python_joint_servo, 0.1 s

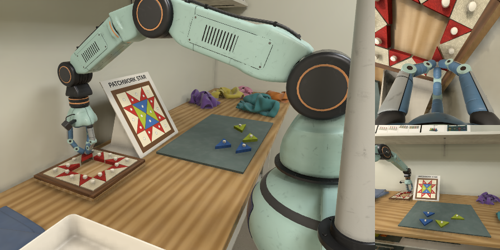R joints 1 59 58 0 57 7, 654 -13 57, 0 -1 -100, 99 -14 0, 6, tips 0 -12 146, 10 5 146, -9 5 147. Torso joints 308. Base. Camera -2 550 419, 42 -85 -33, -90 -45 1
arm.servo_j([0.016, 1.036, 1.009, -0.007, 1.002, 0.129])
arm.gripper.move(0.006)
arm.move_thumb(0.000, -0.012, 0.146)
arm.move_index(0.010, 0.005, 0.146)
arm.move_middle(-0.009, 0.005, 0.147)
torso.move(0.308)
base.move(0.000, 0.000, 0.000)

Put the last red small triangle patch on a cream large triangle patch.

arm.servo_j([0.018, 1.052, 1.003, -0.006, 0.991, 0.125])
arm.gripper.move(0.000)
arm.move_thumb(0.000, -0.007, 0.144)
arm.move_index(0.004, 0.002, 0.143)
arm.move_middle(-0.003, 0.002, 0.144)
